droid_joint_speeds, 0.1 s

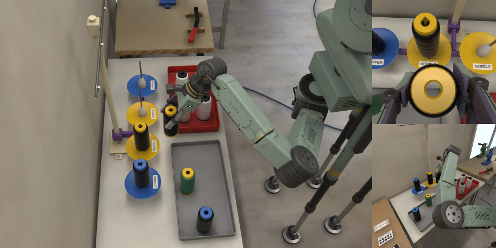R joints -62 108 62 115 87 89 -55, 727 -12 228, 51 -3 -86, -7 -100 0, 50. Torso joints 537. Camera 831 742 1249, -12 -57 -81, -98 18 2

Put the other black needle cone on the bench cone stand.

[0.55, 0.30, 0.04, -0.61, -0.06, 0.14, 0.01, 0.66, 0.016]
